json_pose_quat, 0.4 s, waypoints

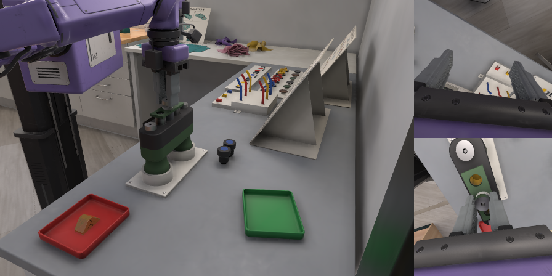R 394 -277 1038, 0 0 -100, 88 -48 0, 24. L 344 98 1114, 0 0 -100, 0 100 0, 94. Base. Camera 546 -909 1269, -8 89 -46, 99 10 2
{"right": {"position": [0.394, -0.277, 1.038], "rotation": [0.002, 0.859, 0.512, 0.000], "gripper": 0.024}, "left": {"position": [0.344, 0.098, 1.114], "rotation": [0.000, 0.000, -1.000, 0.000], "gripper": 0.094}, "base": [0.000, 0.000, 0.000]}

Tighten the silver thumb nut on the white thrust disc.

{"right": {"position": [0.394, -0.277, 1.039], "rotation": [0.001, 1.000, -0.003, -0.001], "gripper": 0.020}, "left": {"position": [0.345, 0.098, 1.114]}}
